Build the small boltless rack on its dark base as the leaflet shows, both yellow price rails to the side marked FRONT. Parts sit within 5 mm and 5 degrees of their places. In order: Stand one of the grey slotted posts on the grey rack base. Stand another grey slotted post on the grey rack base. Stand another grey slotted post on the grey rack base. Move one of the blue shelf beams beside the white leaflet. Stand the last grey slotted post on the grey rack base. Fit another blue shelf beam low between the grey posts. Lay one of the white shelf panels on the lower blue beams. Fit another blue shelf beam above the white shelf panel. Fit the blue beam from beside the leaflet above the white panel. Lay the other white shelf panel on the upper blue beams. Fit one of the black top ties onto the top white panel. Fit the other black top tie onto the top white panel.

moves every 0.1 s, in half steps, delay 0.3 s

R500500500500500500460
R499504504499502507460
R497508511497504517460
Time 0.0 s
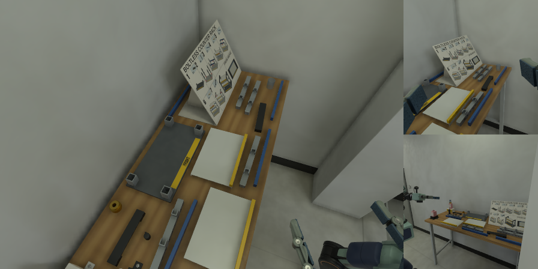C551 R555600290485507599597482516138e601515223

R495514520498506528460
R493522527496508538460
R491528533494510547460
R491532538491512555460
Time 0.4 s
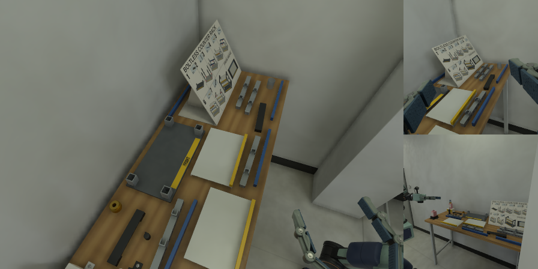C551 R554602293487507599599494513101e599517222

R491534541488512558461
R489534543488512558500
R491534544487514560500
R491536544485514561500
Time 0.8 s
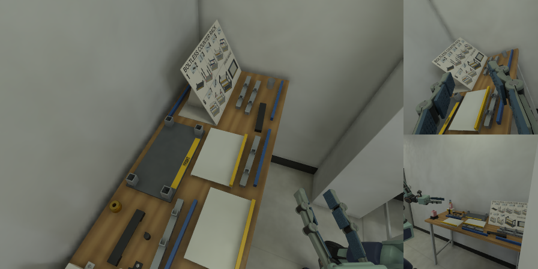C551 R552609301493509599594533504043e592523219

R489536543484516560500
R488536541485518558500e476516505
R488536541485518558500e477516503
R489536540485518558500
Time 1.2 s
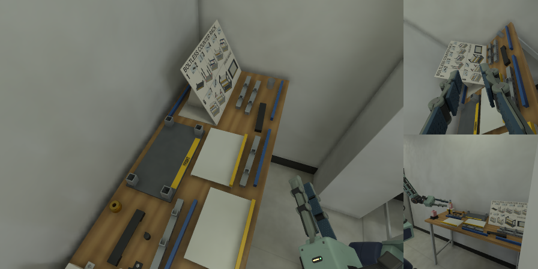C551 R550616311499517599570571489033e585527219

R491534541484520557500
R491534541485522555500
R489534540485524555500
R489534540485526555500
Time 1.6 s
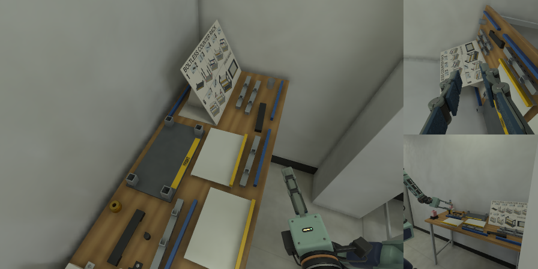C551 R547625321504530595525592470033e580531221

R489534540485528555500
R489534540487530554500
R489534540487530554500
R491532538487530551500
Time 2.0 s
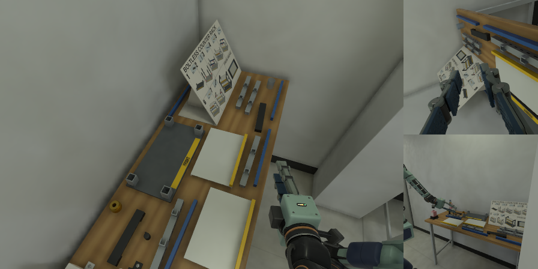C551 R545632329508540591485591461033e574533225

R491532538488532553500
R488532538488534553500
R488532538488536550500
R489532537487536548500
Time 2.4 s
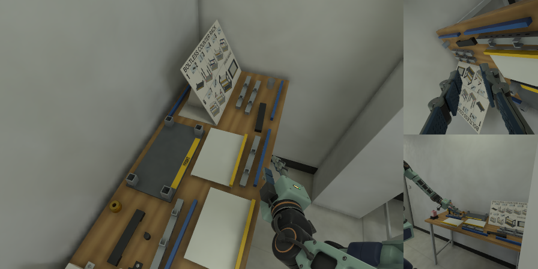C551 R543639338511553584442572462033e568536232

R489532537488538547500
R491532538488538547500
R491532538487538545500
R488532538487540545500
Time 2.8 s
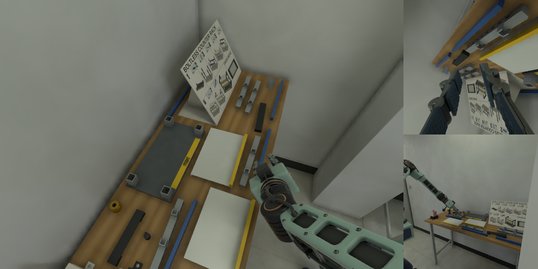C551 R540646346512564576412542479033e563537242

R488532538488542544500
R489532534488542541500
R491528533488538538500
R492522528489532531500
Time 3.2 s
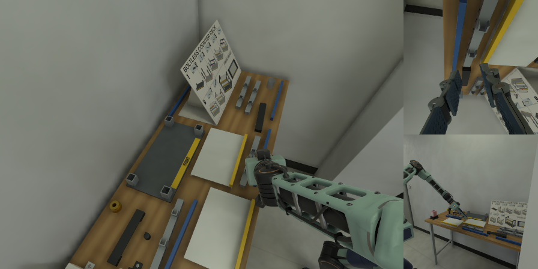C551 R538654355511575566401509506033e559537256

R495516520492524523500
R496510513495516517500
R499506507497510511500
R499504504
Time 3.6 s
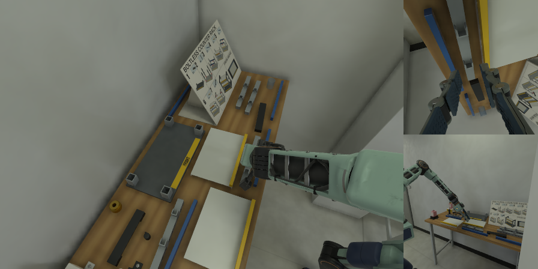C551 R536659361508582557406487531033e559537269

R499502501499502501500
hold
hold
hold
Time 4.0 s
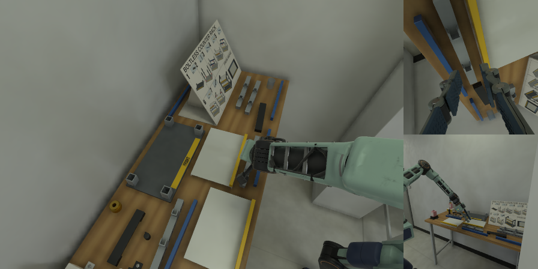C551 R536660362506583556408483536033e559536271

R503518506
R506538511497500500500
R507552515
R510556518497500500500
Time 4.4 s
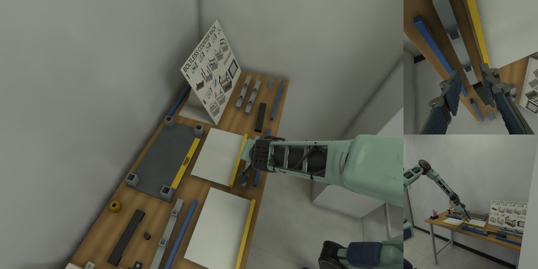C551 R536661362506583555408483536033e559537272

R507552515
R504546513
R502534510
R500522508
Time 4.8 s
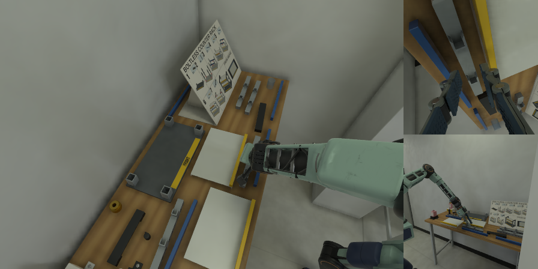C551 R538673366507584554408484537033e555545277

R500516506
R500512503
hold
hold
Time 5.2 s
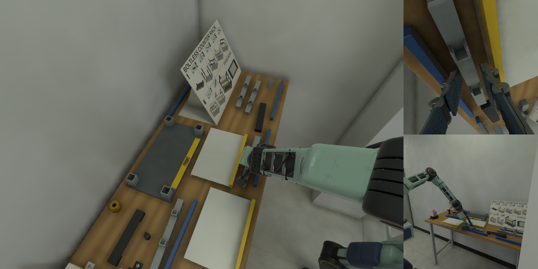C551 R538679368507584554408484537033e552550279

R501500501499500499467
hold
R500500500
hold
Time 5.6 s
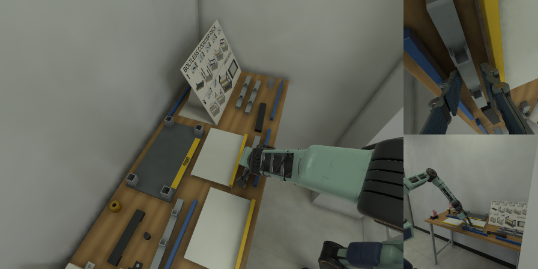C551 R538679368507584553408484537030e552551280

hold
hold
R500478500
R500456500
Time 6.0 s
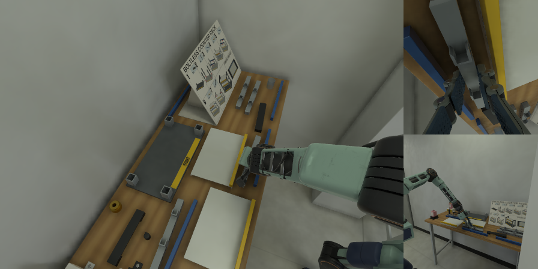C551 R538679368507584553408485537022e552551280

R500438500497500503500
R499434496493500502500
R488434486486498503500e559426534
R477438475479498505500e569428550
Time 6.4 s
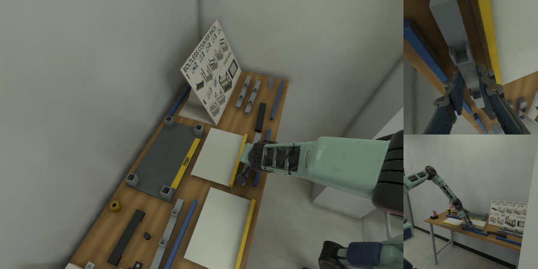C551 R538671368506585552408484537022e556544280

R463442461472498509500
R450444448463498512500
R441446437456498513500
R435450432452496515500
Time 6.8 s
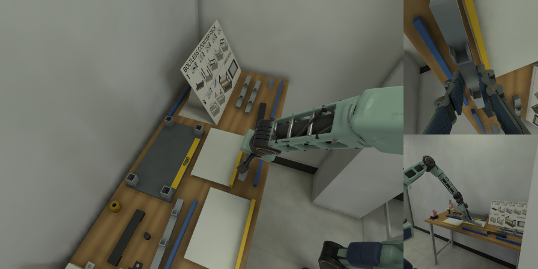C551 R534658363502592540408486538022e570529289

R431458428452496515500
R429462423451496516500
R432468423451496516500
R431470425449496518500
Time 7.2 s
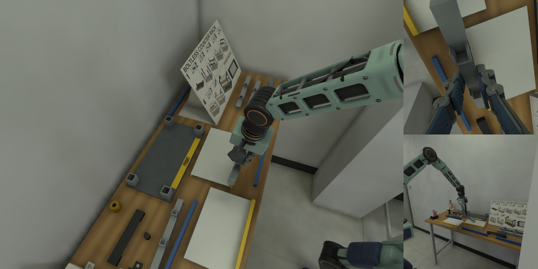C551 R520647348492599508409490540022e582524301

R429474423452496518500
R432478423456498516500
R437480427462498513500
R445484436468498510500
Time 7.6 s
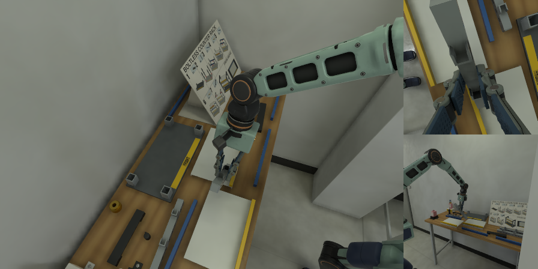C551 R506640332481594472408493540022e583529311

R455488448475498509500
R468492464482500507500
R483494480
hold
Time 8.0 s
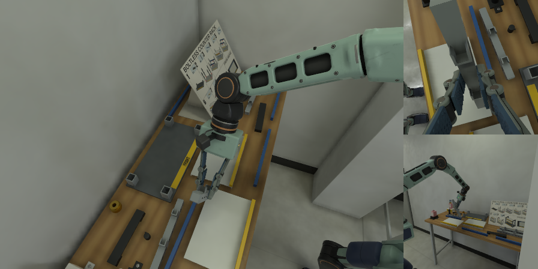C551 R494636318475583451408496539022e580536316

hold
hold
B503499500
B510496500
R500500500 B522492500
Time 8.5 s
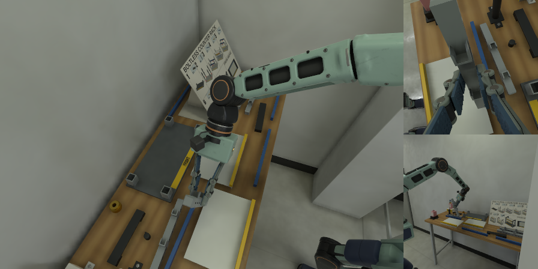C551 R492636316473581447408496540022e580538317

B534488500
B543484500
B551481500
B556480500
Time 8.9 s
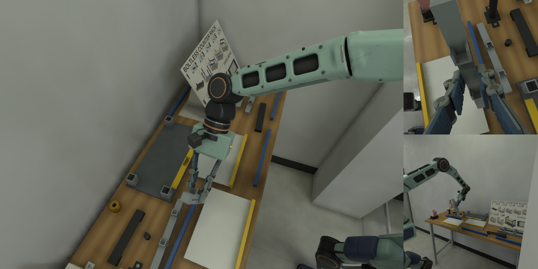C551 R488636321473581448408496540022e574537324

B560479500
B560478500
B558478500
B554480500
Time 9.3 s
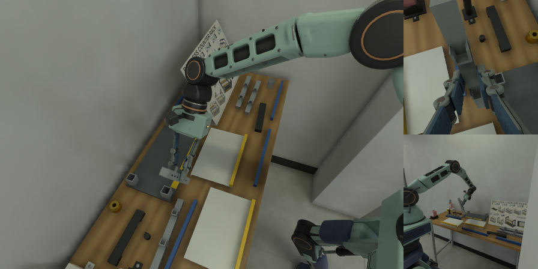C551 R472636339473581448408496540022e557537343

B548483500
B541485500
B532488500
B521493500
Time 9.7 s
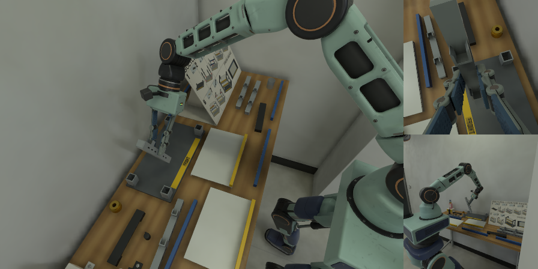C551 R455636360474581447408496540022e541538363

B509497500
hold
hold
hold
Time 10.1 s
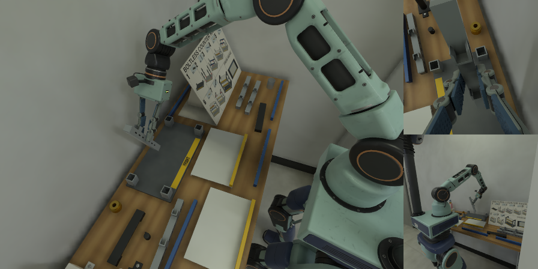C551 R446636370474581447408496540022e534538371

hold
hold
hold
R494500494496500501500
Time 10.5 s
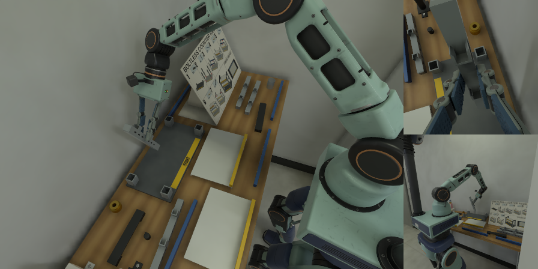C551 R447636369473581447408496540022e534538371

R487500487492500503500
R478502479486498506500
R473502471482498507500
R461504462473498510500
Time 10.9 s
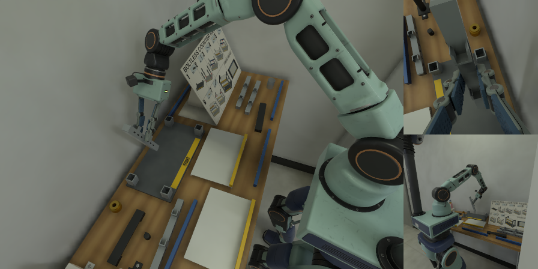C551 R445636368473579445408496540022e533539372

R457504455468498510500
R458504457469498512500
R461502460473500510500
R473502471482500507500
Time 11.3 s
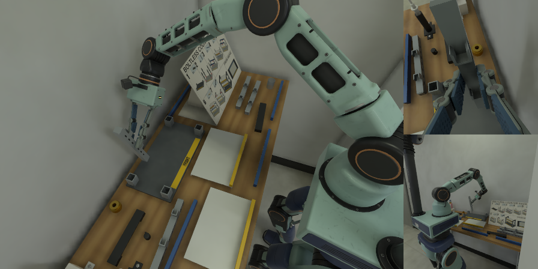C551 R436637359469563429408498538022e530550376

R483502480489500503500
R490500487494500503500
R496500493
R499500499499500501500
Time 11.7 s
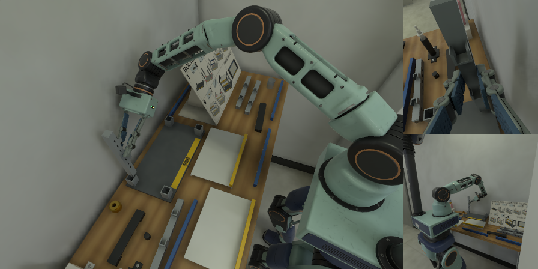C551 R431638353467552422408499538022e526559379

hold
hold
R500498500
hold
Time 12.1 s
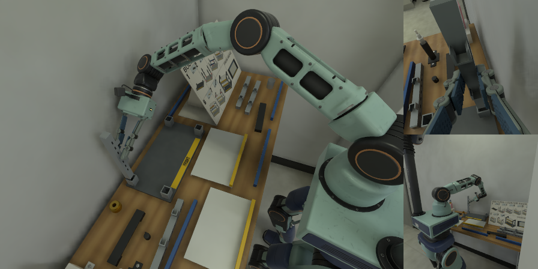C551 R430638353467552421408498538022e526560379

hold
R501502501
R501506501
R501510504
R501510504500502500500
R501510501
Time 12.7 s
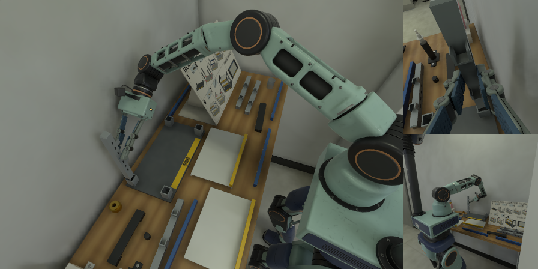C551 R431638353467552421408498538022e526561379

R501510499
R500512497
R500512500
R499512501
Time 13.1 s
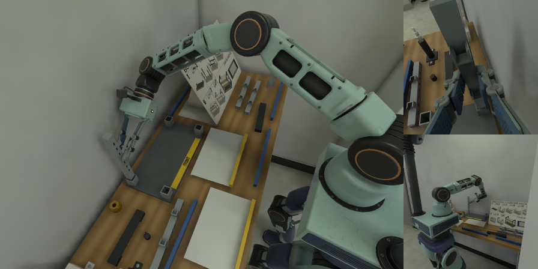C551 R431640353466552421408498539022e526562379

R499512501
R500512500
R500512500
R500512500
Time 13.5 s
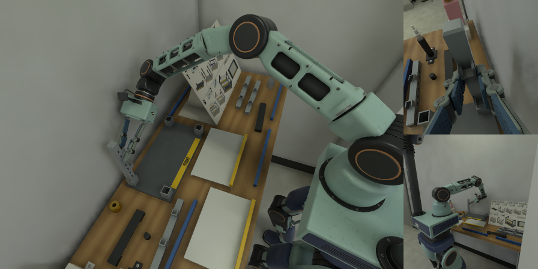C551 R431643353466552421408499539022e525564380

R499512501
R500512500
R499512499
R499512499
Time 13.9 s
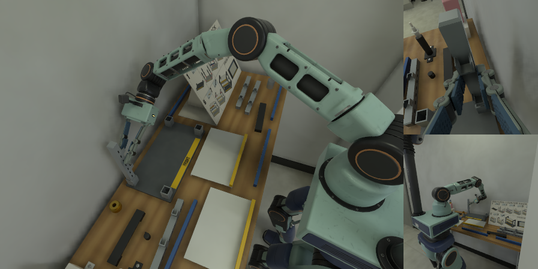C551 R431646353466552421408499539022e525565380

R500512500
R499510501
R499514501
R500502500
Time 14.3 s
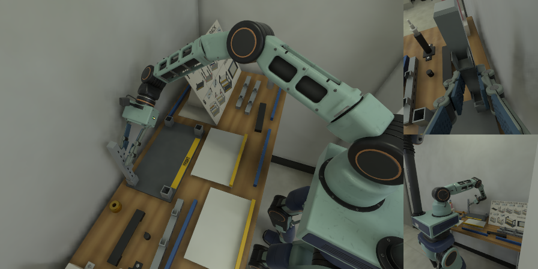C551 R431648353466551421408498539021e525567380

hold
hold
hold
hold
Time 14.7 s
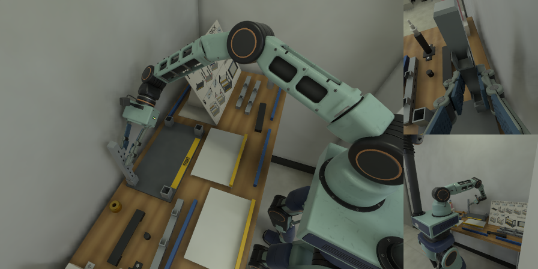C551 R431648353466551421408499539021e525566380

hold
R500502500500500500518
hold
hold
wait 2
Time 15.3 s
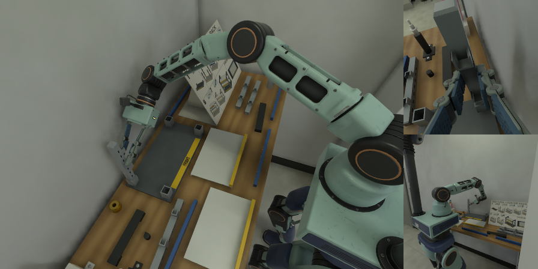C551 R431648353466551421408499539027e525567380

hold
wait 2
R507488518
R516474538501498501500
R525464549509492511500
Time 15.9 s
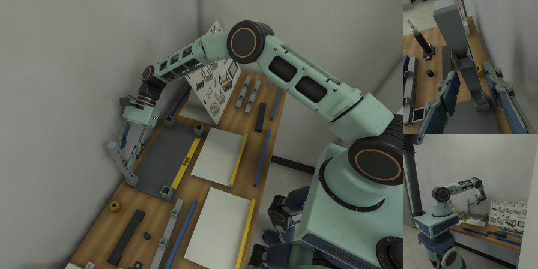C551 R431648353466551421408498539040e525567380

R529460548516484521493
R536458538522476529500
R543460525526470536500
R547466506526466539500
